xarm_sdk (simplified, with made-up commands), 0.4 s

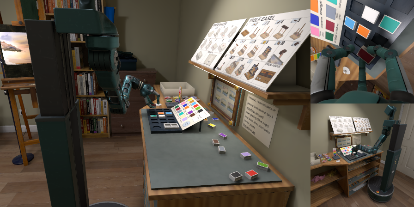R 355 434 910, 49 4 -87, -86 14 -48, 34, tips 0 -29 153, 19 11 152, -20 12 153. Base. Camera 186 -849 1361, 13 94 -32, 99 -13 3
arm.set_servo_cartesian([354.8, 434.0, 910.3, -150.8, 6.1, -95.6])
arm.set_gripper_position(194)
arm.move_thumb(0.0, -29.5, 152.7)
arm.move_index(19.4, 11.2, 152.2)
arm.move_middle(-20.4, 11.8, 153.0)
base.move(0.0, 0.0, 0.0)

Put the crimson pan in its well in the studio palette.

arm.set_servo_cartesian([349.9, 443.5, 895.7, -149.8, -1.3, -91.0])
arm.set_gripper_position(110)
arm.move_thumb(0.0, -29.6, 152.7)
arm.move_index(11.4, 6.6, 148.8)
arm.move_middle(-11.9, 6.8, 149.3)
base.move(-0.2, 0.0, 0.0)
